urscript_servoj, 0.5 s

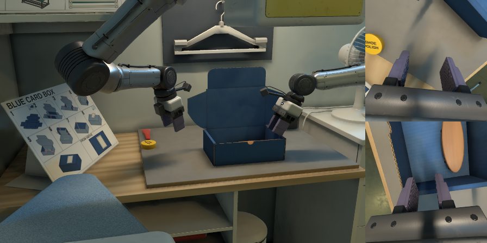R joints 4 46 -67 125 26 -55 -12, 198 -107 114, 8 46 -88, 99 -16 0, 31. L joints 4 52 -47 122 39 -67 -19, 305 229 140, 13 -24 -96, -95 -31 -5, 56. Torso joints 540. Base. Camera -768 541 479, 91 -29 -28, -31 -95 -2
servoj([0.0638, 0.8087, -1.1743, 2.1754, 0.4463, -0.9523, -0.2123]) # right
rq_move(170) # right
servoj([0.0629, 0.9109, -0.8166, 2.1280, 0.6733, -1.1659, -0.3349]) # left
rq_move(104) # left
set_torso([0.540])
set_base([0.000, 0.000, 0.0000])

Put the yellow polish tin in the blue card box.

servoj([0.0609, 0.8047, -1.1761, 2.1651, 0.4414, -0.9485, -0.2128]) # right
servoj([0.2366, 0.8535, -0.7196, 1.7734, 0.9075, -1.1540, -0.4404]) # left
set_torso([0.539])
set_base([0.000, 0.000, 0.0003])
